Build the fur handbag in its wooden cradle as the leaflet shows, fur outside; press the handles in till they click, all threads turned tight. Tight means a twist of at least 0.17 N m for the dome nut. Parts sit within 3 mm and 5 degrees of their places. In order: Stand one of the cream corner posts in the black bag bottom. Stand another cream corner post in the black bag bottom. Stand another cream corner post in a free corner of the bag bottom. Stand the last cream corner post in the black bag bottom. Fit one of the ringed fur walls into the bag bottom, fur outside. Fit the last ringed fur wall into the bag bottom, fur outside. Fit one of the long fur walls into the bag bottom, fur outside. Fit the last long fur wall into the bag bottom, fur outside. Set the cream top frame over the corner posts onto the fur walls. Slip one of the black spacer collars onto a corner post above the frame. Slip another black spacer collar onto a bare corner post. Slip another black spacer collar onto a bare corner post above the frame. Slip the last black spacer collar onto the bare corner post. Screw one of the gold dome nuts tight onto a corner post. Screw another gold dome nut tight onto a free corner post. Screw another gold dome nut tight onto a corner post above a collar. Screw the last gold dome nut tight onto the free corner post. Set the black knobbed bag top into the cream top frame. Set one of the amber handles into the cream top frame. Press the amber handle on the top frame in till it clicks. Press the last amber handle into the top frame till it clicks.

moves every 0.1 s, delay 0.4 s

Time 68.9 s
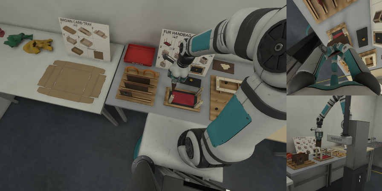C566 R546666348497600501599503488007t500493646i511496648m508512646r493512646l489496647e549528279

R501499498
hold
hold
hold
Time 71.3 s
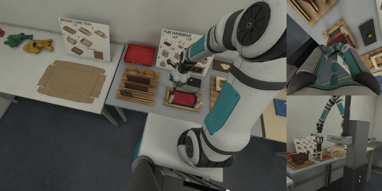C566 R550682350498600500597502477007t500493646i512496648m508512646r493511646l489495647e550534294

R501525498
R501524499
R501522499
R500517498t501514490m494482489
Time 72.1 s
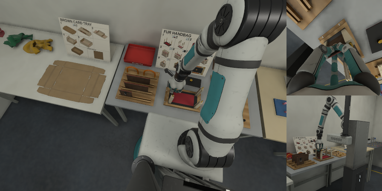C566 R550704349498600499597502477007t500493646i512496648m508512646r493511646l489495647e551546311

Rt500499500i501500500m501500500r500501500l499500500
Rm501500500
Rt500500499m501500499r499500499
Rt500500499i501500499m501500499r499500499l500500499
Rt500498499i503500499m502502499r498502499l498499499
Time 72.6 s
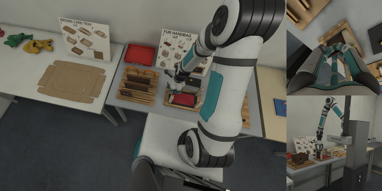C566 R550706349498600500597502477007t500493646i512496648m508512646r493512646l488495647e551548314

Rt500492500i507498499m505505500r495505500l495499499
Rt500488501i511497498m508509500r492508500l492498499
Rt500488502m507509501l492498500
Rt500492501i508498500m503505501r497504501l494499500
Ri506500501m500501501r500500501
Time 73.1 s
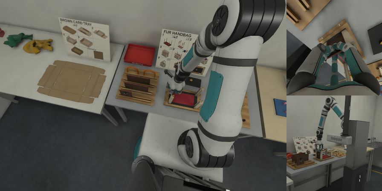C566 R550706349498600500597502477012t500490645i514495648m510514646r492514646l486494647e551548314

Rm499498500l497500500
R500499499m498498500r501498500
R499499499i501501501m498497500
Ri500501501
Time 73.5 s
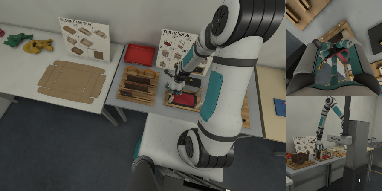C566 R550706349498600500597502477035t500478647i523492646m517523646r485521646l479492646e551548314

Ri498501500l500501500
Ri497500500
Rl501500500
Ri498500500l501500500
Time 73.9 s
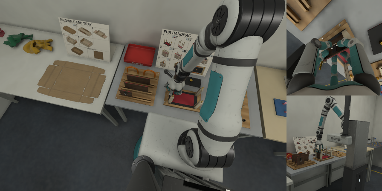C566 R550706349498600500597502477033t500476647i526492646m515521647r486520647l476492646e551548314

R501495499
R501489499
R501479499
R501469498
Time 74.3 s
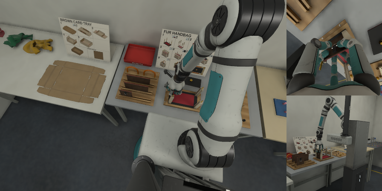C566 R550706349498600500597502477032t500476647i524492647m514519647r486519647l476493646e551548314

R495465498500497500500t500496500i503499500m502503500r498503500l497499500
R487467498500493500500t500494500i506498500m504505500r497505500l494498500
R472474498500484500500
R456482498500475500500m502503500r498503500
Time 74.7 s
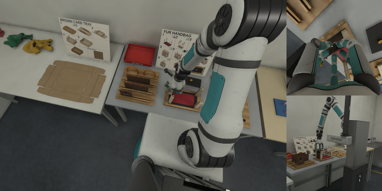C567 R550701349498600500597502477032t500476647i523493647m514519647r486519647l477493646e551545310

R445489497500469500500
R440495496500467500500
R438500496500465500500
R437504497500465501500
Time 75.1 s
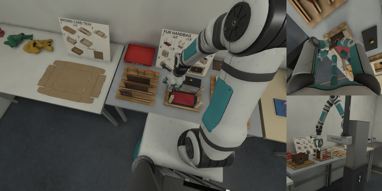C566 R543688349498600500599502489041t500471647i527491647m517523647r484523647l473491646e547537299

R437507497500465501500
R437510496500465501500
R438512496500465501500
R439515497500466501500
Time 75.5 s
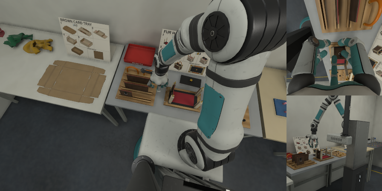C566 R518685349500600500593500538044t500470647i529491647m517524647r483524647l471491646e536537296

R445517497500469501500
R453519497500473501500
R467518498500481501500
R482515499500490501500
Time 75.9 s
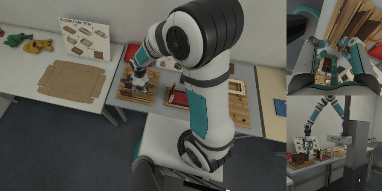C566 R490689348500600499561500579044t500470647i529491647m517524647r483524647l471491646e521543299

R493509499500496501500
hold
hold
hold
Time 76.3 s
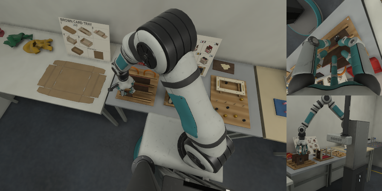C566 R470697347501600499525501597044t500470647i529491647m517524647r483524647l471491646e509552302

R500503499501500500500
R500508500
R500513500501501500500
R500516499
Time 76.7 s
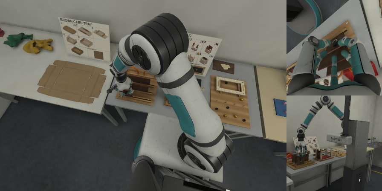C566 R468700347500600499521501598044t500470647i529491647m517524647r483524647l471491646e507554303

R500514498
R501509499
R501503500
hold
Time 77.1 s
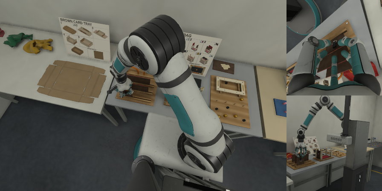C566 R467703348500600500522500598044t500470647i529491647m517524647r483524647l471491646e505556305

hold
Rt500503500i496501500m498497500r502497500l503501500
Rt500505500i495502500m497496500r503495500l504501500
Rt500505500i495502500m497496500l504501500
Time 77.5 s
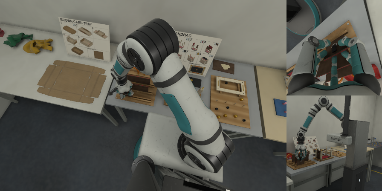C566 R467708348500600500522500597044t500470647i529491647m517524647r483524647l471491646e504559306

Rt500505500i495502500m497496500r503495500l505501500
Rt500505500i495502500m497496500r503495500l504502500
Rt500505500i495502500m497496500r503495500l505502500
Rt500505500i494502500m497495500r504495500l505502500
Rt500505500i494501500m497495500r504495500l505501500
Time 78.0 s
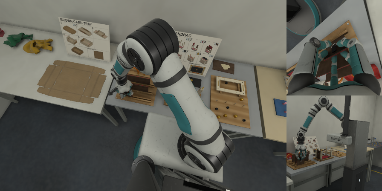C566 R467708348500600500522500597035t500475647i525492647m515521647r485521647l474492646e504559306

Rt500505500i494501500m497495500r504495500l505501500
Rt500505500i494502499m496495500r504495499l505502500
Rt500505500i494503499m496495500r501499499l505502500
Rt500505500i493503499m499499499l506503499
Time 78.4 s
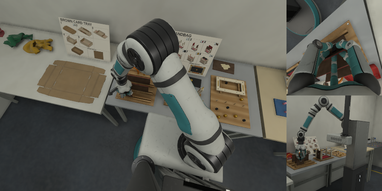C566 R467708348500600500522500597024t500480647i519494647m512517647r488516647l479493647e504559306

Rt500505500i493503499l507503499
R501500498t500505500i492503498l507503499
Rt500506500i491504501l502501499
Rt500503499i491503500m498497499r502497499l505502498
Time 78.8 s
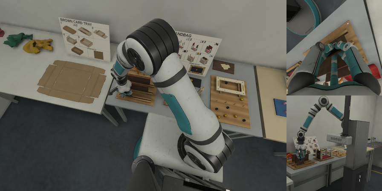C566 R467708348500600500522500597014t500487647i515494648m509513648r491512648l483494648e504559306

Rt500505496i489504492m495491495r505492495l510503494
Rt500510492i481506484m490485490r510486490l518506489
Rt500512491i479507482m489483488r511484488l520506487
Rt500509494i482506487m492487492r508488492l516506490
